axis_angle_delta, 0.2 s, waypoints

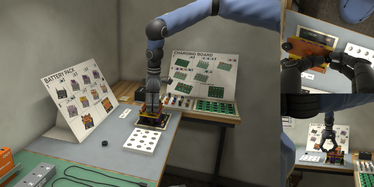R 675 -295 887, 1 -1 -100, -22 97 -1, 12, tips 0 -18 159, 15 15 160, -15 17 161. Base. Camera 459 615 1320, 27 -90 -35, -96 -30 1

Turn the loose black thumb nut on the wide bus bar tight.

position: 0.1 0.0 0.0; rotation: 0.01 -0.03 -1.00 24.5; gripper: 0.0; thumb: 0.0 0.5 -0.2; index: 0.0 -0.4 -0.2; middle: 0.0 -0.7 -0.3
base: 0.0 0.0 0.0
